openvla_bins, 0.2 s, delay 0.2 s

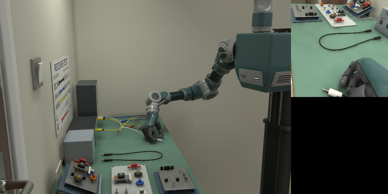R 62 207 1374, 37 92 -7, -60 18 -78, 11, tips 18 29 107, 18 66 108, 7 43 74, -10 40 66, -22 39 60. Base. Camera 495, -1 -98 -21

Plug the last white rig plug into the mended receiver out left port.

128 129 128 128 128 128 24 128 130 128 128 126 128 128 128 128 128 128 128 128 128 128 128 128 128
